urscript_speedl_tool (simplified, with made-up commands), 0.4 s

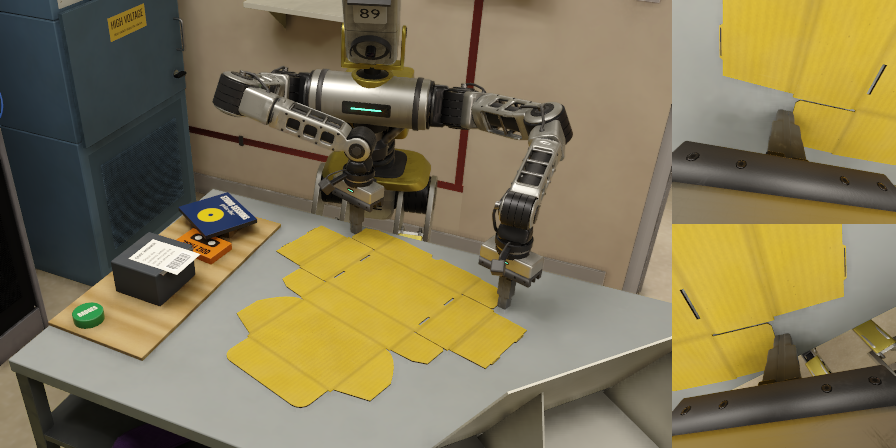R 56 920 1439, -1 100 0, -73 -1 69, 0. L 341 921 1177, 0 100 0, -73 0 68, 0. Camera 933, 1 54 84, 100 -1 0

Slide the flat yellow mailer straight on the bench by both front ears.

right: speedl(in_tool([-0.055, 0.073, -0.002, 0.01, -0.01, -0.29]), a=5)
right: rq_move(255)
left: speedl(in_tool([-0.165, 0.081, -0.003, 0.01, 0.00, -0.28]), a=5)
left: rq_move(255)
